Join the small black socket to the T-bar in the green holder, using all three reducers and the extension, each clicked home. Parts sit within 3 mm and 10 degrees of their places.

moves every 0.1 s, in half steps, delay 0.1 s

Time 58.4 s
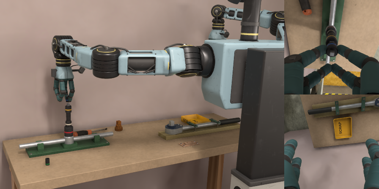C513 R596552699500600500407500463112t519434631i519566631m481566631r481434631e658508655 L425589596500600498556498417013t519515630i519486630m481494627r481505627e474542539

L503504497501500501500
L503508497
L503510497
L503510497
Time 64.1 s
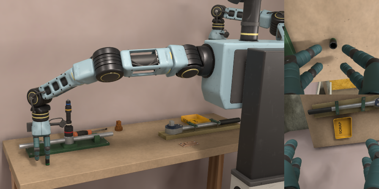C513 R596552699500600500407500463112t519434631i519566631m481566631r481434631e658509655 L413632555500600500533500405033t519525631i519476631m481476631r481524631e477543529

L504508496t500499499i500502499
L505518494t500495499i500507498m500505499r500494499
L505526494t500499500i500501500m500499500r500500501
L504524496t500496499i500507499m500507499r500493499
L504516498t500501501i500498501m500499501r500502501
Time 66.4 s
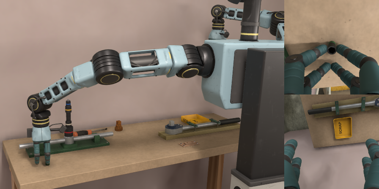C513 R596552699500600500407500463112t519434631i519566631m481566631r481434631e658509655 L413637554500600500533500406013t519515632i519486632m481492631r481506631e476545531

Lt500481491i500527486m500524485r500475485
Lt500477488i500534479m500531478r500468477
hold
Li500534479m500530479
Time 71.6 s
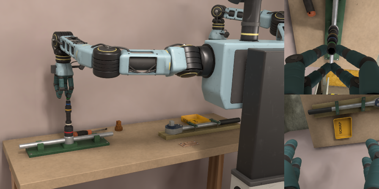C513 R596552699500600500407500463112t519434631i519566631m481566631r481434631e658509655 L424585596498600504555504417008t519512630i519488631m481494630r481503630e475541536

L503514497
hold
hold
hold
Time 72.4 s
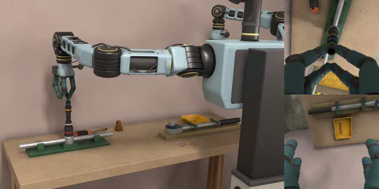C513 R596552699500600500407500463112t519434631i519566631m481566631r481434631e658509655 L425585595497600504569505428008t519512630i519488631m481494630r481503630e475541535

L508500494499444501500
L511500494500442500500
L511504494500444500500
L508508494500452500500
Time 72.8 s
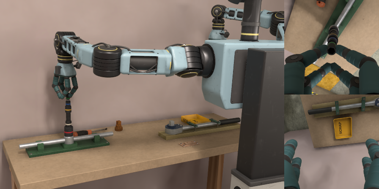C513 R596552699500600500407500463112t519434631i519566631m481566631r481434631e658509655 L426585595496600503588505453008t519512630i519488631m481494630r481503630e475540534

L504512496500468500500
L501514496
L500514497
L499514499497498500500
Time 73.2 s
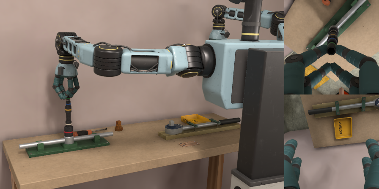C513 R597552699500600500407500463112t519434631i519566631m481566631r481434631e658509655 L427585594496600503595505469008t519512630i519488631m481494630r481503630e476540533

L499512499497498500500
hold
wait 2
L497506497497506500500
L496500496497514500500
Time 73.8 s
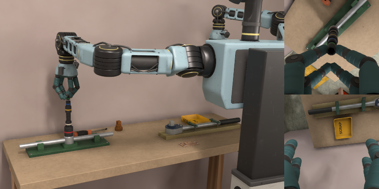C513 R597552699500600500407500463112t519434631i519566631m481566631r481434631e658509655 L427585594496600503595505470008t519512630i519488631m481494630r481503630e476540533

L493498499499530501500
L493498499499544501500
L493500502499554501500
L494500503499558501500
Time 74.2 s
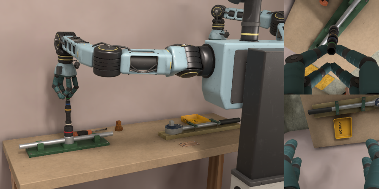C513 R596552699500600500407500463112t519434631i519566631m481566631r481434631e658509655 L426585594496600503590505456008t519512630i519488631m481494630r481503630e476540533

L496500504499560501500
L495500506499560501500
L495500506500562500500
L495500506500562500500
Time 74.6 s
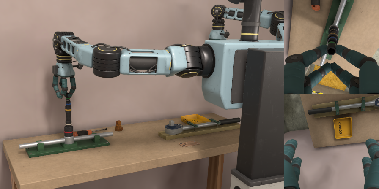C513 R596552699500600500407500463112t519434631i519566631m481566631r481434631e658509655 L425585595497600503570505428008t519512630i519488631m481494630r481503630e475541535

L497500506500560500500
L499502507499558501500
L499504507500554503500
L499508504500548503500
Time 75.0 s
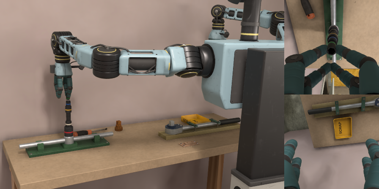C513 R596552699500600500407500463112t519434631i519566631m481566631r481434631e658509655 L424585597499600504541504409008t519512630i519488631m481494630r481503630e475542537

L500510503500532500500
L500512500
L500512500
hold
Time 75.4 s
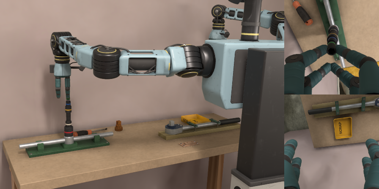C513 R596552699500600500407500463112t519434631i519566631m481566631r481434631e658508655 L424585597499600505520505402008t519512630i519488631m481494630r481503630e474542538

hold
L500502500
L503496500
L503494500
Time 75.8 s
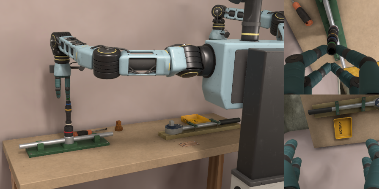C513 R596552699500600500407500463112t519434631i519566631m481566631r481434631e658509655 L424585598500600505520505402008t519512630i519488631m481494630r481503630e474543539

hold
Li500535476m500531478
hold
hold
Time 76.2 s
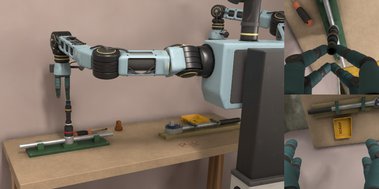C513 R596552699500600500407500463112t519434631i519566631m481566631r481434631e658509655 L424585598500600504520504402008t519512630i519488631m481494630r481503630e474543539

hold
hold
hold
L503500500
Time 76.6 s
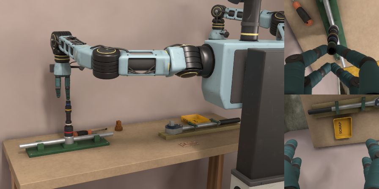C513 R596552699500600500407500463112t519434631i519566631m481566631r481434631e658509655 L424584598500600504520504402008t519512630i519488631m481494630r481503630e474542539

hold
hold
Lt500489496i500520490m500517491r500483490
Lt500499500i500499500m500501500r500501500
Lt500502500i500498500m500498500r500502500
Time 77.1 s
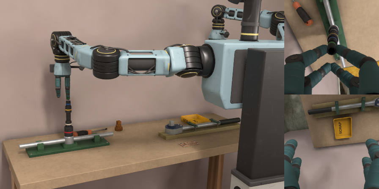C513 R596552699500600500407500463112t519434631i519566631m481566631r481434631e658509655 L424584598500600504520504402008t519512630i519488631m481494630r481504630e474543539

Lt500504500i500496500m500496500r500504500
Lt500511500i500490500m500487500r500515500
Lt500516500i500485500m500484500r500519500
Lt500510500i500491500m500486500
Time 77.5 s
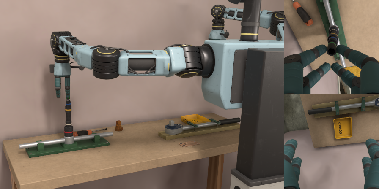C513 R596552699500600500407500463112t519434631i519566631m481566631r481434631e658509655 L424585598500600504520504402018t519517631i519483631m481489631r481509631e474543539

Lt500503500m500491500
hold
Lr500502500
hold
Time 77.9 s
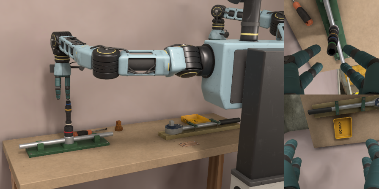C513 R596552699500600500407500463112t519434631i519566631m481566631r481434631e658509655 L424585598499600504520504402036t519526631i519474631m481475631r481525631e474543539

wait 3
L507506498499500501500
L514518499494500500500
L518536501
L519552503493500499500
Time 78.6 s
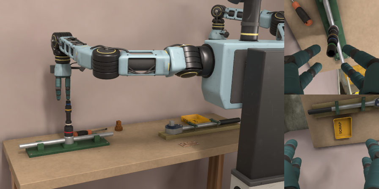C513 R596552699500600500407500463112t519434631i519566631m481566631r481434631e658509655 L424586598499600503520503402036t519526631i519474631m481474631r481526631e474543538

L514564502
L510570501
L504564498
L503550497
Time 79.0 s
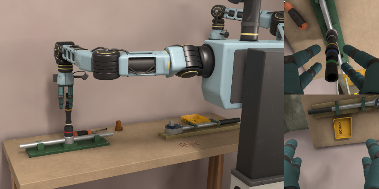C513 R596552699500600500407500463112t519434631i519566631m481566631r481434631e658509655 L426596599500600500520500402036t519526631i519474631m481474631r481526631e474544538

L503536497
L501526499
L501520499
L500518497
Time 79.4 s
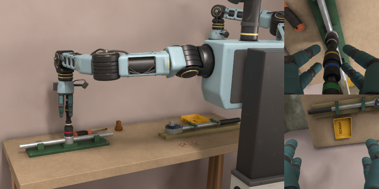C513 R596552699500600500407500463112t519434631i519566631m481566631r481434631e658508655 L426604598500600500520500402036t519526631i519474631m481474631r481526631e475545538

L500518497
hold
L499516499
hold
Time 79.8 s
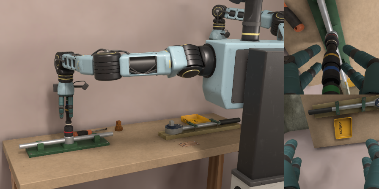C513 R597552698500600500407500463112t519434631i519566631m481566631r481434631e658509655 L426605598500600500520501402036t519526631i519474631m481474631r481526631e475546539

hold
hold
L499520499
L497526497
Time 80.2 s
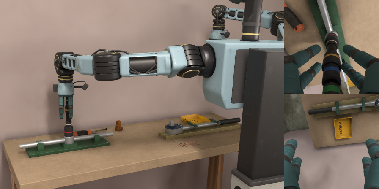C513 R597552699500600500407500463112t519434631i519566631m481566631r481434631e658509655 L426605598500600501520501402036t519526631i519474631m481474631r481526631e475546539

L497532497
L494536497
L494532497
hold
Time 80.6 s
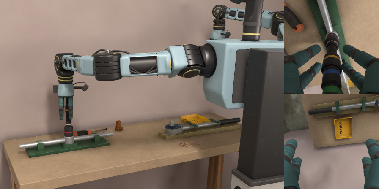C513 R597552699500600500407500463112t519434631i519566631m481566631r481434631e658509655 L426606598500600501520501402036t519526631i519474631m481474631r481526631e474546539

hold
L494532497
hold
hold
